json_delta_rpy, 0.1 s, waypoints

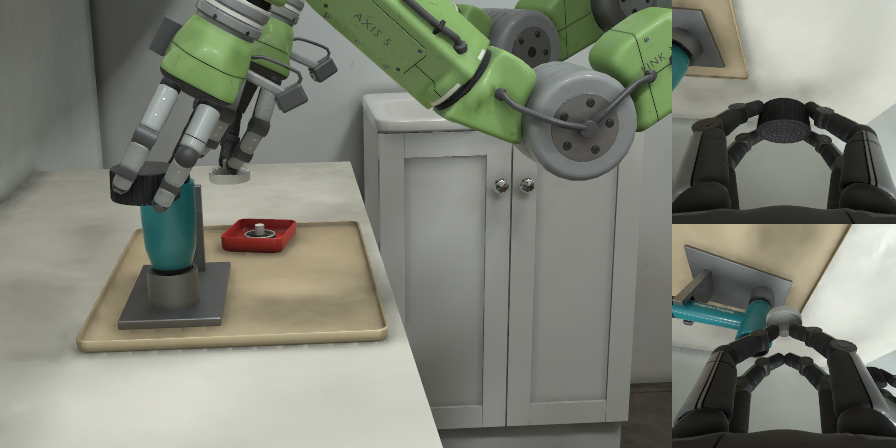R 571 49 190, 40 15 -90, -35 94 0, 8, tips 18 -12 146, 18 13 146, -18 7 144, -18 -7 144. L 619 221 198, 50 2 -87, -4 100 -1, 43, tips 18 29 146, 18 -29 145, -18 -29 146, -18 29 146. Base. Camera 492 1083 384, -4 -96 -26, -100 5 -2

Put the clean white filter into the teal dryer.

{"right": {"position": {"x": 19.0, "y": -7.3, "z": 14.1}, "rotation": {"roll": -0.1, "pitch": -0.1, "yaw": 1.3}, "grip": 0.00, "thumb": {"thumb_x": 0.0, "thumb_y": 4.5, "thumb_z": -1.4}, "index": {"index_x": 0.0, "index_y": -6.6, "index_z": -2.4}, "middle": {"middle_x": 0.0, "middle_y": -2.0, "middle_z": -0.8}, "ring": {"ring_x": 0.0, "ring_y": 2.0, "ring_z": -0.8}}, "left": {"position": {"x": 0.0, "y": -0.3, "z": 0.5}, "grip": 0.22, "thumb": {"thumb_x": -0.6, "thumb_y": -25.2, "thumb_z": -9.2}, "index": {"index_x": 3.0, "index_y": 38.0, "index_z": -16.0}, "middle": {"middle_x": 2.0, "middle_y": 37.9, "middle_z": -16.9}, "ring": {"ring_x": 2.0, "ring_y": -38.0, "ring_z": -16.8}}, "base": {"forward": -0.4, "left": -0.1, "turn_left": 0.0}}
